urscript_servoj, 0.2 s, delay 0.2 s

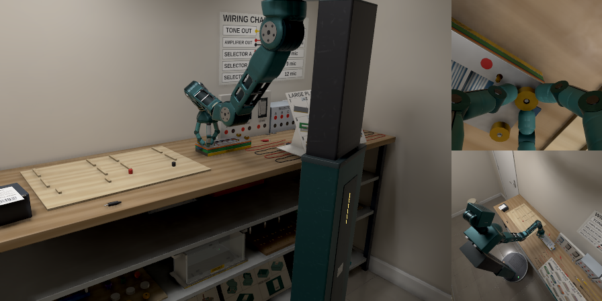R joints 14 31 78 -41 -103 -103, 514 -183 59, 0 0 -100, 23 97 0, 22, tips 0 -20 150, 16 9 151, -16 9 151. Torso joints 743. Base. Camera -476 1026 503, 57 -77 -29, -80 -60 2
servoj([0.2511, 0.5366, 1.3531, -0.7166, -1.8032, -1.7906])
rq_move(217)
set_thumb([0.000, -0.020, 0.150])
set_index([0.016, 0.009, 0.151])
set_middle([-0.016, 0.009, 0.151])
set_torso([0.743])
set_base([0.000, 0.000, 0.0000])

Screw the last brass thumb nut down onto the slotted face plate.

servoj([0.3087, 0.3830, 1.6153, -0.4044, -1.4276, -2.5510])
rq_move(219)
set_thumb([0.000, -0.020, 0.151])
set_index([0.013, 0.007, 0.150])
set_middle([-0.013, 0.007, 0.150])
set_base([0.000, 0.000, -0.0001])
